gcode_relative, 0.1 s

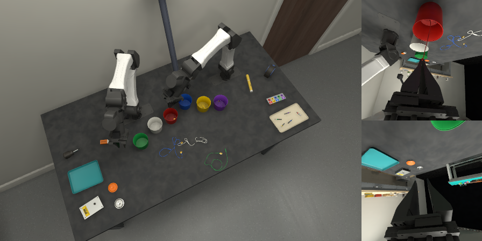R 269 -423 965, 61 -30 -73, 40 92 -5, 25. L 170 -124 947, 16 -65 -74, 97 25 -1, 3. Camera 704 -323 2033, -37 18 -91, 44 90 0

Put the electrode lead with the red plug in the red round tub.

T1 G91 G1 X0.0 Y0.0 Z0.0 A0.0 B0.0 C0.0 S25.3
T2 G91 G1 X0.1 Y-0.2 Z-11.8 A1.4 B0.3 C0.0 S0.0
